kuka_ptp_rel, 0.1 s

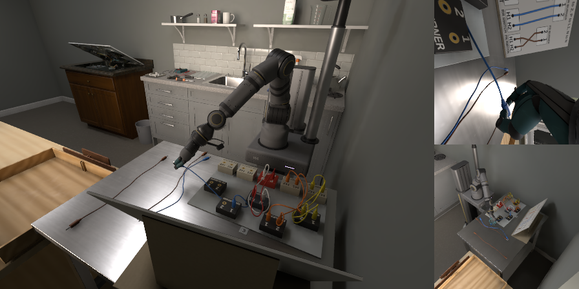R joints -11 22 -36 112 59 -1 -94, 520 -233 173, 5 -62 -79, 100 7 0, 1, tips 15 29 89, 15 47 92, 5 38 53. Torso joints 548. Base. Camera 1025 187 621, -78 -40 -49, -47 88 1

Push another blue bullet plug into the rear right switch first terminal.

PTP_REL {A1 -2.39, A2 0.18, A3 -2.85, A4 -0.12, A5 0.31, A6 1.06, A7 0.22}
GRIP(0.0)
